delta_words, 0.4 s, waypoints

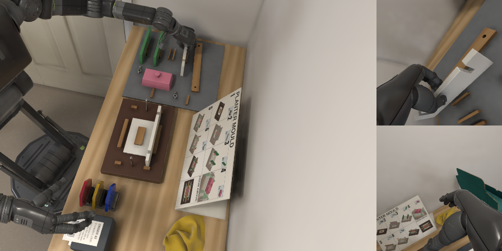R -202 766 205, 65 48 59, 68 -3 -73, 96, tips 15 -12 123, 21 106 124, 4 106 125, -13 107 122, -28 104 102. L 93 1054 996, 6 94 34, -99 0 17, 8, tips 16 -36 124, 23 -59 125, 7 -58 125, -10 -40 59, -21 -40 53. Base. Camera 1151, 9 87 48, 100 -10 0

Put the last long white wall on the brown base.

R right 0 L left 21 up 49 near 77 tipaway 0 close 8t500490497i500503499m499506497r500499497l500498497 B500500500
